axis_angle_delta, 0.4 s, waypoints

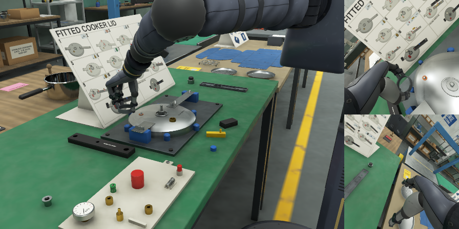R 417 -436 254, 0 0 -100, 100 0 0, 96, tips 15 -12 123, 21 106 124, 4 106 125, -13 107 122, -28 104 102. L 512 341 93, 1 0 -100, -100 8 0, 44, tips 15 -17 124, 24 -75 125, 7 -76 125, -10 -43 56, -22 -42 51. Camera -138 1005 457, 53 -75 -39, -82 -58 -1

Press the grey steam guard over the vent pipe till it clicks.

right position: 0.1 0.0 0.0
left position: -5.8 -9.2 2.0; rotation: -0.15 0.15 -0.98 3.3; gripper: 2.9; thumb: 0.4 -3.9 -1.2; index: -0.2 2.0 -0.5; middle: -0.1 2.0 -0.7; ring: 0.0 0.0 0.0; little: 0.0 0.0 0.0
